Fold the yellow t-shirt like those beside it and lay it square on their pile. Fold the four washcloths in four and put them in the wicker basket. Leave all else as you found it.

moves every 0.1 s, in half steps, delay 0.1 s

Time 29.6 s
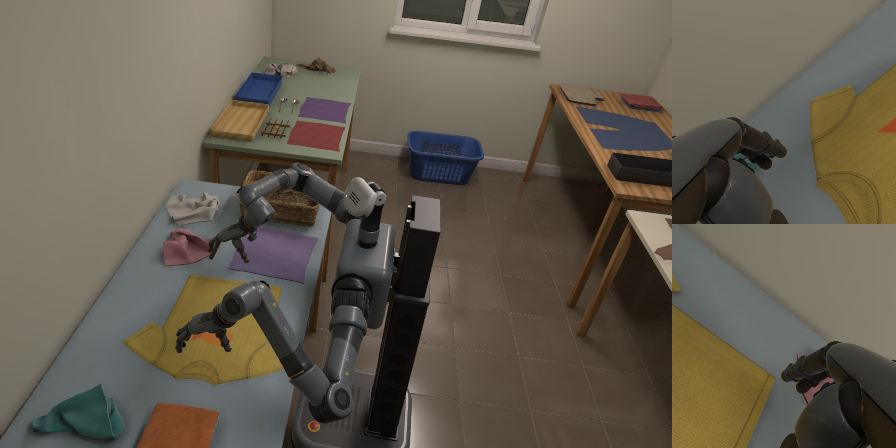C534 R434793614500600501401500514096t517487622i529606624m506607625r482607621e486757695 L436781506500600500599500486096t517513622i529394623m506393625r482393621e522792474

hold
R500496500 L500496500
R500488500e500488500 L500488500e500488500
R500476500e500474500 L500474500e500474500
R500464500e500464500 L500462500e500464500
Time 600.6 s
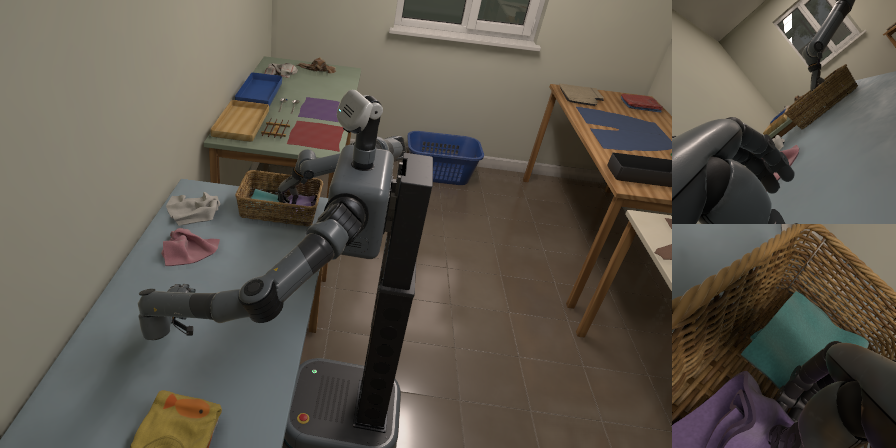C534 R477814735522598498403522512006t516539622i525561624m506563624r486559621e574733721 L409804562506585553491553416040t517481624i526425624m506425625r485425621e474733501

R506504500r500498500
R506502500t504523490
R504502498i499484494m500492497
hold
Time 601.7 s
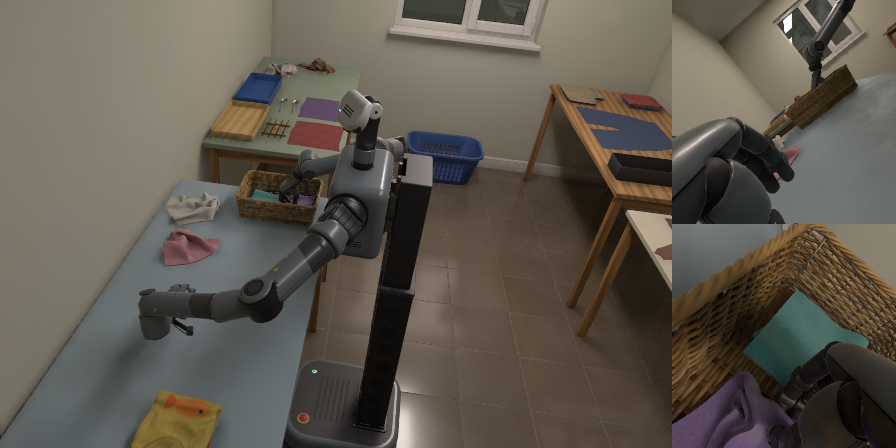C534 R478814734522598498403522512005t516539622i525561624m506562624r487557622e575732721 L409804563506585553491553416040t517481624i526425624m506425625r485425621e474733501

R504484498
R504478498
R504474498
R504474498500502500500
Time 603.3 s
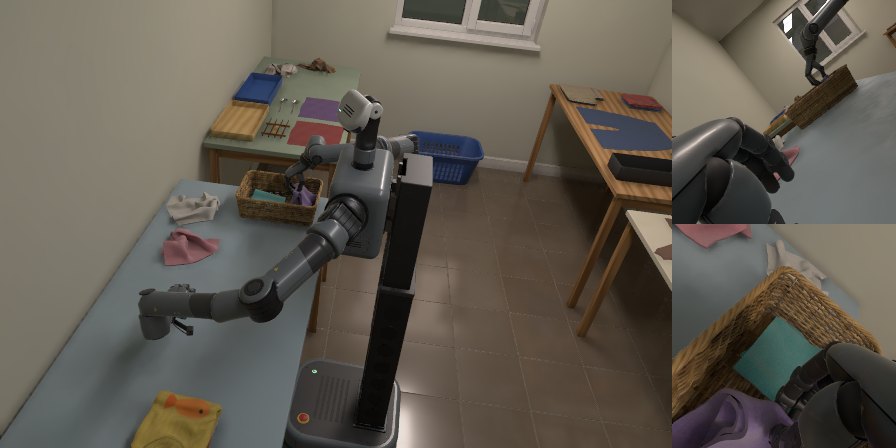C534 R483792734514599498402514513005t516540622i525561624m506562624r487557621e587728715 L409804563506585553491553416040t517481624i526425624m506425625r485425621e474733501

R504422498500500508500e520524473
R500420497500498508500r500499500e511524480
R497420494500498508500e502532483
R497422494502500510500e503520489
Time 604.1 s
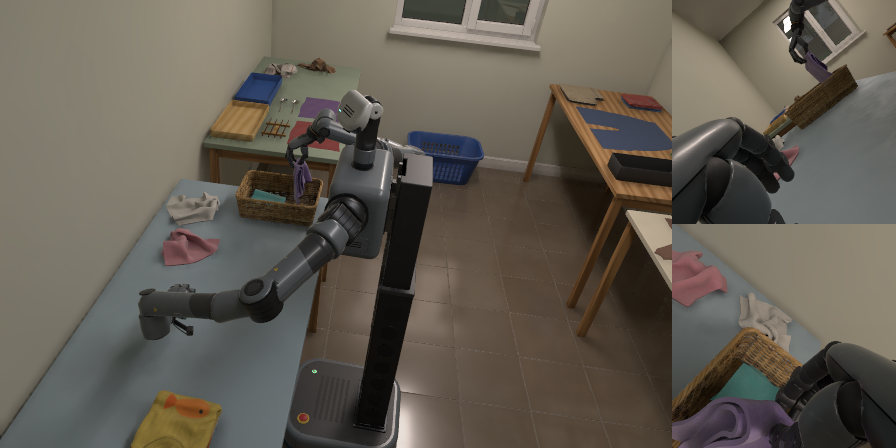C534 R482760732501600500401501512005t516540621i525561624m506562624r487557621e589735709 L409804563506585553491553416040t517481624i526425624m506425625r485425621e474733501

R497476497
hold
hold
hold
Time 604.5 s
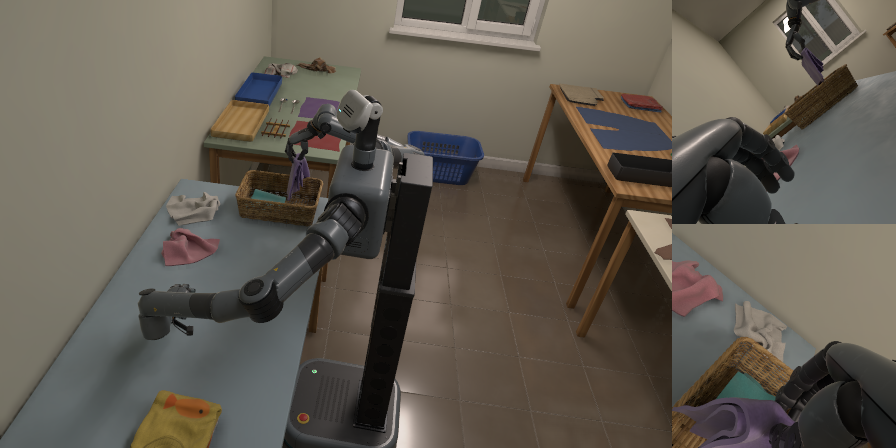C534 R482757731500600500401500512005t516540621i525561624m506562624r487557621e589735709 L409804563506585553491553416040t517481624i526425624m506425625r485425621e474733501

hold
hold
hold
hold
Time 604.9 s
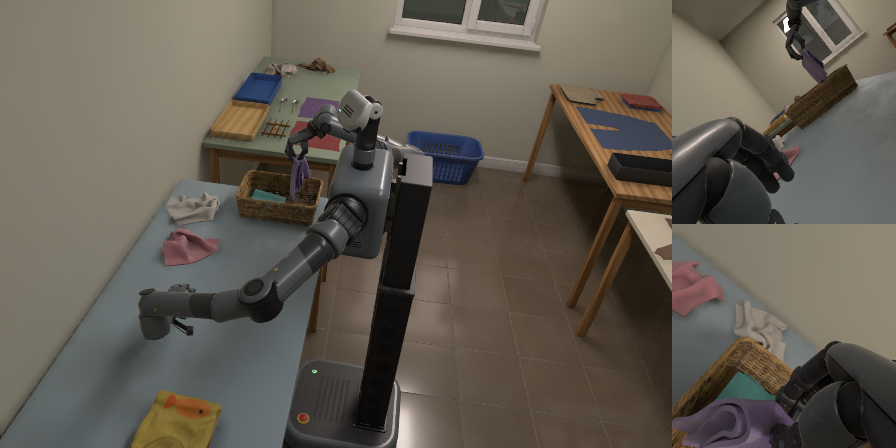C534 R482757731500600500401500512005t516540621i525561624m506562624r487557621e589735710 L409804563506585553491553416040t517481624i526425624m506425625r485425621e474733501

hold
hold
hold
hold
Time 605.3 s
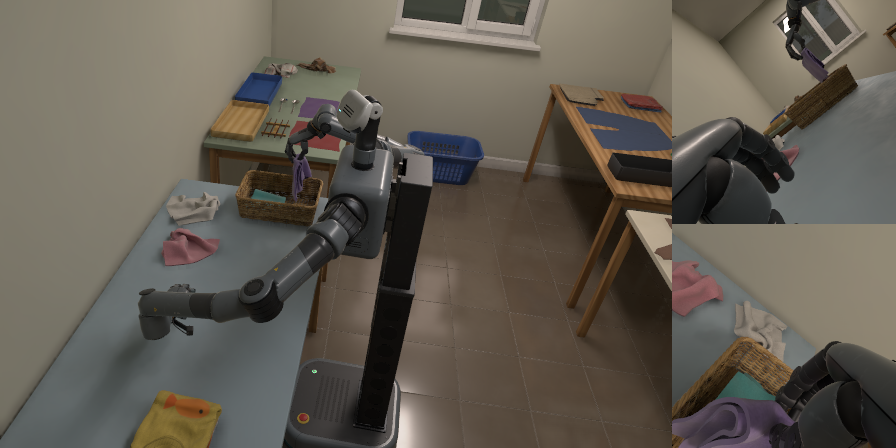C534 R482757731500600500401500512005t516540621i525561624m506562624r487557621e589735710 L409804563506585553491553416040t517481624i526425624m506425625r485425621e474733501

hold
hold
hold
hold
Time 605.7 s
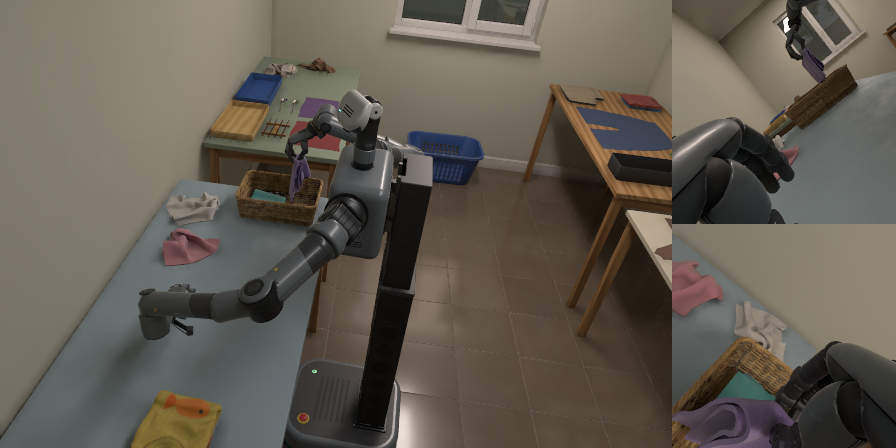C534 R482757731500600500401500512005t516540621i525561624m506562624r487557621e589735710 L409804563506585553491553416040t517481624i526425624m506425625r485425621e474733501

hold
hold
hold
hold
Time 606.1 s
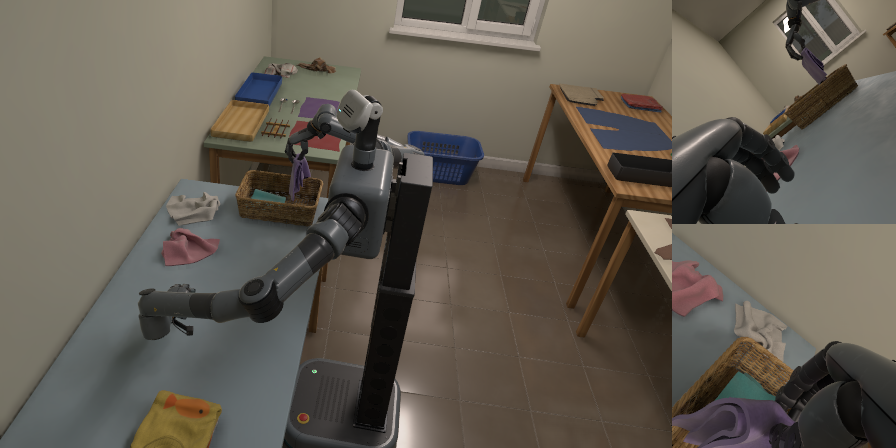C534 R482757731500600500401500512005t516540621i525561624m506562624r487557621e589735710 L409804563506585553491553416040t517481624i526425624m506425625r485425621e474733501

hold
hold
hold
hold
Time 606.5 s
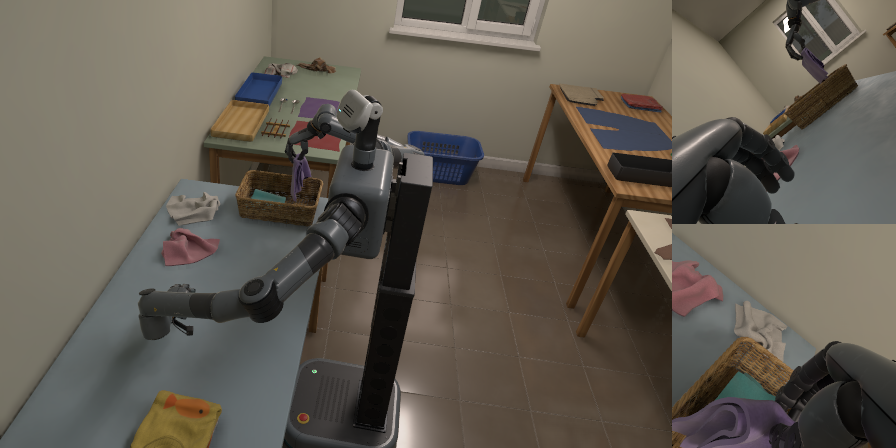C534 R482757731500600500401500512005t516540621i525561624m506562624r487557621e589735710 L409804563506585553491553416040t517481624i526425624m506425625r485425621e474733501

hold
hold
hold
hold
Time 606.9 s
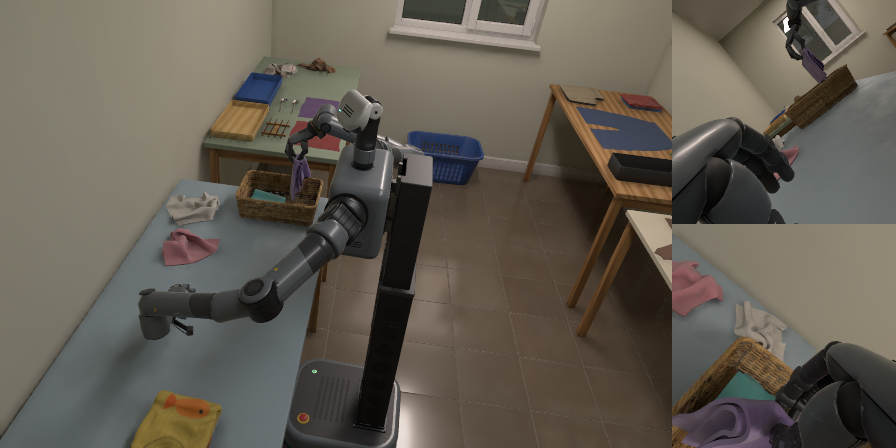C534 R482757731500600500401500512005t516540621i525561624m506562624r487557621e589735710 L409804563506585553491553416040t517481624i526425624m506425625r485425621e474733501

hold
hold
hold
hold
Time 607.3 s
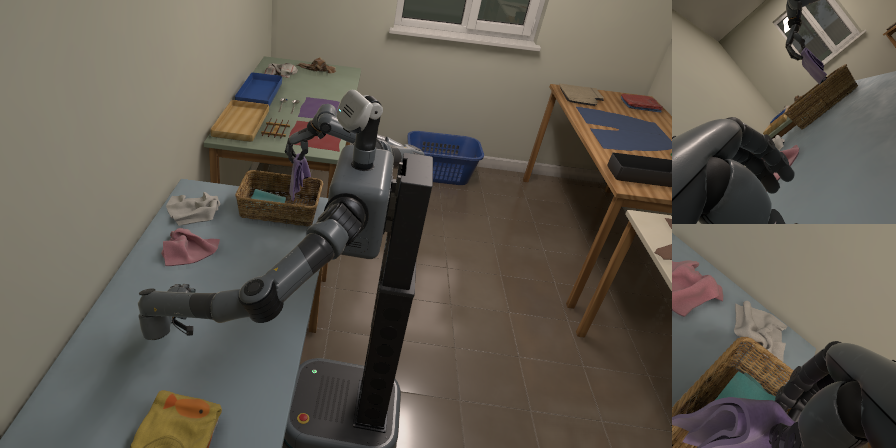C534 R482757731500600500401500512005t516540621i525561624m506562624r487557621e589735710 L409804563506585553491553416040t517481624i526425624m506425625r485425621e474733501

hold
hold
hold
hold
